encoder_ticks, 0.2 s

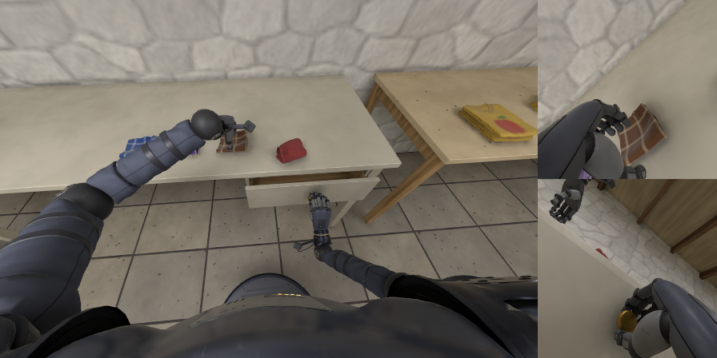R joints 6 23 -55 53 -122 -83 158, 483 -223 673, 99 0 -15, 15 0 99, 20, tips 16 30 124, 20 66 125, 4 63 124, -13 62 121, -28 64 109. L joints 59 29 -64 99 26 -76 56, 630 85 896, 17 -2 -99, -98 9 -17, 60, tips 15 -9 124, 21 -84 125, 4 -84 125, -13 -85 122, -27 -87 109. Torso joints 654. Base. Head -5 55. Camera 125 -7 1354, 57 -5 -82, -9 -100 0
2111,2308,1427,2656,655,1101,3846,20,16,30,124,20,66,125,4,63,124,-13,62,121,-28,64,109,2722,2379,1323,3176,2346,1189,2685,60,15,-9,124,21,-84,125,4,-84,125,-13,-85,122,-27,-87,109,654,0,0,2048,1991,2673

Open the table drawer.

2063,2334,1422,2713,653,1082,3821,4,19,60,110,20,49,119,4,58,122,-13,62,121,-28,64,109,2721,2381,1323,3183,2344,1185,2687,60,15,-10,124,21,-84,125,4,-84,125,-13,-85,122,-27,-87,109,654,0,0,2048,1991,2673
